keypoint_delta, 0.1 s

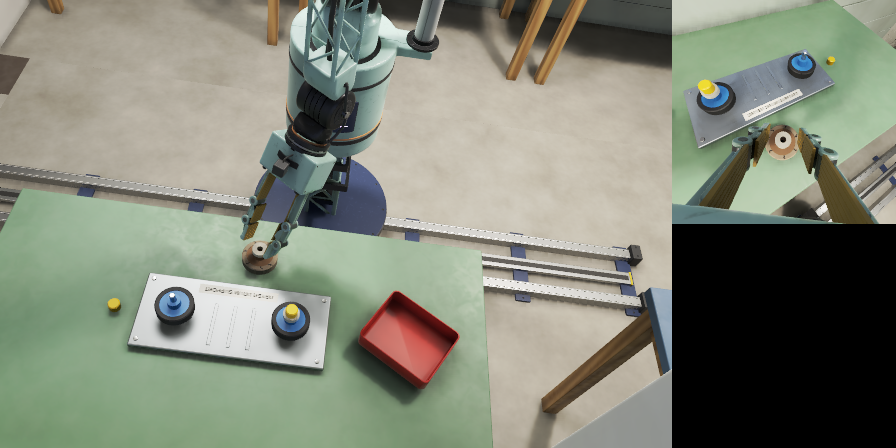R -47 1085 708, -33 86 -38, -75 0 66, 56. Camera 1171, 9 82 57, 99 -11 0

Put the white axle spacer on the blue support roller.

R499514499495502509510502495
